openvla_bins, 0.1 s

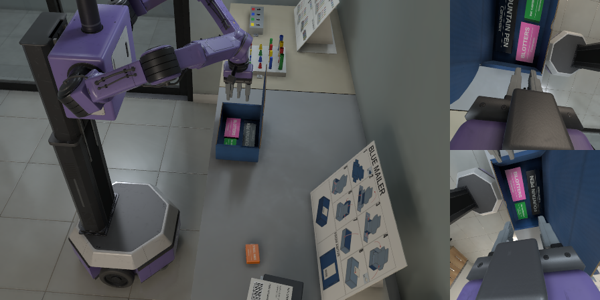R 45 -189 1535, 1 70 72, 99 7 -7, 55. L 39 -217 1704, -5 90 43, -99 -8 6, 18. Base. Camera 1175, 2 -70 -71

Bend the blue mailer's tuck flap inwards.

139 122 113 127 131 125 138 128 128 128 128 128 128 50 128 128 128
